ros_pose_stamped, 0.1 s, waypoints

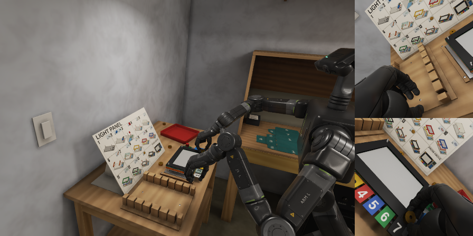R 525 -12 57, 0 0 -100, 94 35 0, 14, tips 11 33 124, 25 63 126, 6 60 124, -10 43 56, -22 42 51. L 433 321 124, 0 0 -100, -97 -24 0, 18, tips 15 -30 125, 21 -63 125, 4 -64 126, -13 -64 121, -27 -65 109. Base. Camera 217 967 656, 41 -83 -37, -88 -47 6
right_pose: {position: {x: 0.5252, y: -0.0119, z: 0.0573}, orientation: {x: 0.569, y: 0.822, z: 0.000, w: 0.002}}
right_gripper: {position: 0.0137}
right_thumb: {thumb_x: 0.0106, thumb_y: 0.0332, thumb_z: 0.1237}
right_index: {index_x: 0.0246, index_y: 0.0633, index_z: 0.1256}
right_middle: {middle_x: 0.0060, middle_y: 0.0604, middle_z: 0.1240}
right_ring: {ring_x: -0.0100, ring_y: 0.0425, ring_z: 0.0560}
right_little: {little_x: -0.0218, little_y: 0.0415, little_z: 0.0506}
left_pose: {position: {x: 0.4329, y: 0.3208, z: 0.1238}, orientation: {x: -0.787, y: 0.617, z: 0.000, w: 0.000}}
left_gripper: {position: 0.0180}
left_thumb: {thumb_x: 0.0155, thumb_y: -0.0305, thumb_z: 0.1246}
left_index: {index_x: 0.0212, index_y: -0.0631, index_z: 0.1253}
left_middle: {middle_x: 0.0035, middle_y: -0.0638, middle_z: 0.1257}
left_ring: {ring_x: -0.0127, ring_y: -0.0642, ring_z: 0.1213}
left_little: {little_x: -0.0273, little_y: -0.0654, little_z: 0.1093}
base: {forward: 0.0000, left: 0.0000, turn_left: 0.000}

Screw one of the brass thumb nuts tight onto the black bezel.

right_pose: {position: {x: 0.5244, y: -0.0095, z: 0.0571}, orientation: {x: 0.585, y: 0.811, z: -0.001, w: 0.000}}
right_gripper: {position: 0.0002}
right_thumb: {thumb_x: 0.0253, thumb_y: 0.0522, thumb_z: 0.1166}
right_index: {index_x: 0.0221, index_y: 0.0508, index_z: 0.1212}
right_middle: {middle_x: 0.0059, middle_y: 0.0555, middle_z: 0.1220}
right_ring: {ring_x: -0.0101, ring_y: 0.0427, ring_z: 0.0560}
right_little: {little_x: -0.0214, little_y: 0.0416, little_z: 0.0505}
left_pose: {position: {x: 0.4326, y: 0.3215, z: 0.1237}, orientation: {x: -0.787, y: 0.617, z: -0.002, w: 0.002}}
left_gripper: {position: 0.0182}
left_thumb: {thumb_x: 0.0155, thumb_y: -0.0296, thumb_z: 0.1245}
left_middle: {middle_x: 0.0035, middle_y: -0.0632, middle_z: 0.1257}
left_little: {little_x: -0.0272, little_y: -0.0650, little_z: 0.1092}
